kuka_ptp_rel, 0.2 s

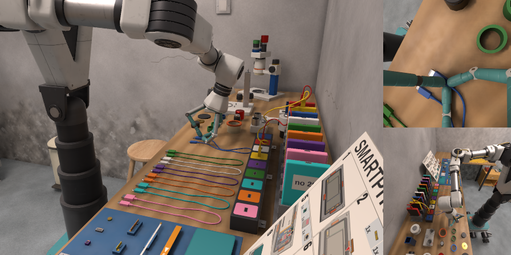R joints 87 -2 -111 88 107 -71 83, 404 160 -17, -34 -1 -94, 94 0 -34, 5, tips 0 -10 164, 6 3 166, -9 4 166. Torso joints 378. Base. Camera 611 -766 409, -23 90 -36, 97 25 -1

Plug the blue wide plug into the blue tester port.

PTP_REL {A1 0.50, A2 0.28, A3 0.37, A4 0.64, A5 0.24, A6 -0.27, A7 0.32}
GRIP(0.0)
SET_index({index_x -1.1, index_y -0.1, index_z 0.5})
SET_middle({middle_x 1.2, middle_y 0.1, middle_z 0.7})
